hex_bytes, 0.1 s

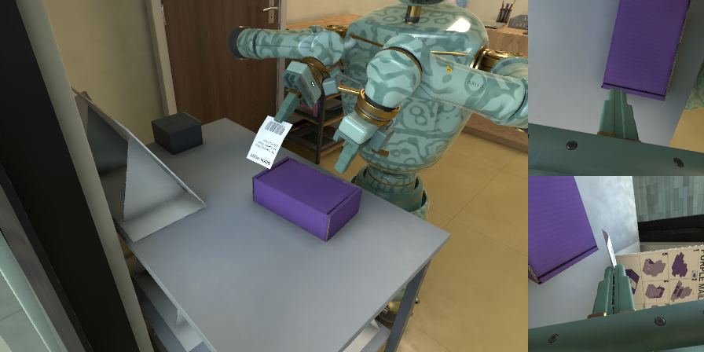R 40 337 750, -54 63 -56, -43 -78 -46, 0. L 150 350 565, -25 95 19, 67 3 74, 0. Base. Camera 534, 0 55 83, 100 0 0

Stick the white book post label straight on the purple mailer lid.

91A7D58147CA80D7F0FFF800800800800800800FFF800800800
